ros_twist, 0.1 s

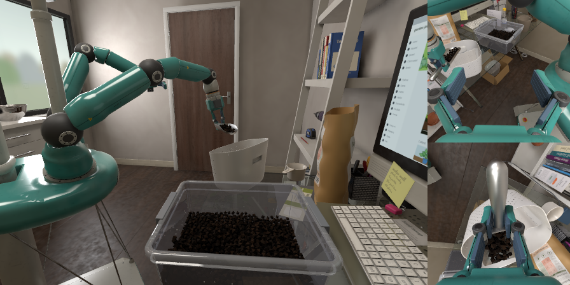R 673 -178 229, 18 -14 -97, 94 -28 21, 17. L 445 39 408, -10 -96 -27, -99 13 -8, 96. Camera 73 -1009 427, 54 80 -26, 83 -56 -2

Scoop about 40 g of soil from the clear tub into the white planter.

right_twist: {linear: {x: 0.003, y: -0.020, z: 0.025}, angular: {x: 0.73, y: -0.20, z: -0.01}}
right_gripper: {position: 0.000}
left_twist: {linear: {x: 0.000, y: 0.000, z: 0.000}, angular: {x: 0.00, y: 0.00, z: 0.00}}
left_gripper: {position: 0.096}
